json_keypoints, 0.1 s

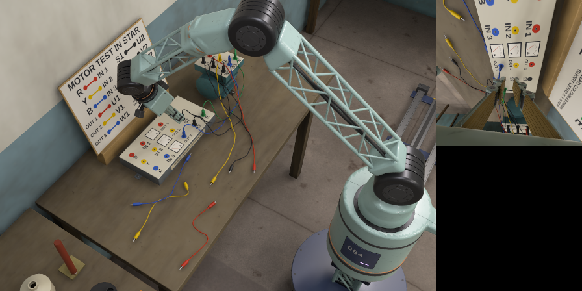R 118 -783 939, -46 8 -89, -19 -98 1, 24. Base. Camera 1029 17 2281, -51 -35 -78, -55 83 -1
{"arm": {"points": [172.9, -792.5, 1045.7, 122.1, -761.3, 939.2, 113.8, -804.7, 939.7]}, "base": [0.0, 0.0, 0.000]}

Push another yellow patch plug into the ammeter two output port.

{"arm": {"points": [160.5, -751.5, 1060.9, 133.6, -724.7, 944.9, 127.1, -768.5, 944.7]}}
